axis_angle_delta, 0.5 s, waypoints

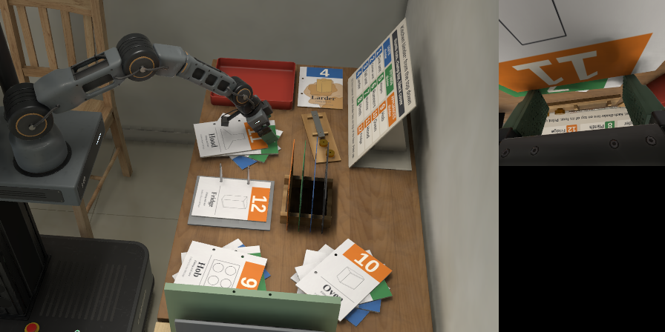R 666 282 36, 48 14 -87, -28 96 1, 94. Base. Camera 741 -1237 1464, -6 69 -73, 100 9 0

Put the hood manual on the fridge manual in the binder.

position: -2.9 -3.4 0.4; rotation: -0.01 0.01 -1.00 16.2
